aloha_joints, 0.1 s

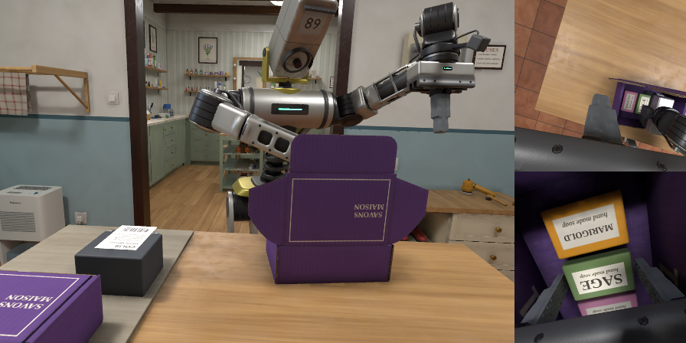R joints 91 10 -111 76 -84 70 -18, 477 -14 20, 0 0 -100, -99 11 0, 88. L joints 123 32 -107 77 -72 86 -144, 545 178 313, 25 -3 -97, -12 -99 0, 0. Torso joints 394. Base. Camera 1132 -299 355, -96 19 -21, 19 98 3
[2.155, 0.561, -1.871, 1.351, -1.254, 1.497, -2.518, 0.00, 1.584, 0.167, -1.934, 1.331, -1.467, 1.223, -0.316, 0.80, 0.394, 0.000, 0.000, 0.000]

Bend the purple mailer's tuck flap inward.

[2.155, 0.561, -1.871, 1.351, -1.254, 1.497, -2.517, 0.00, 1.588, 0.169, -1.932, 1.333, -1.465, 1.226, -0.316, 0.86, 0.394, 0.000, 0.000, 0.000]
